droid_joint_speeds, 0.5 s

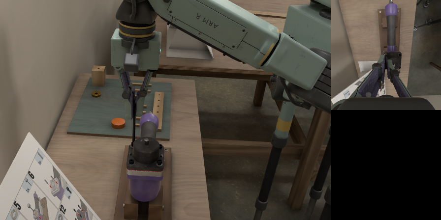R joints -62 114 68 85 66 112 -99, 703 121 262, 0 0 -100, -92 39 0, 4. Torso joints 581. Camera 898 758 666, -32 -79 -52, -94 34 6

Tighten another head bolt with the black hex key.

[-0.02, -0.04, -0.05, 0.02, 0.03, 0.03, 2.18, 1.00, 0.000]
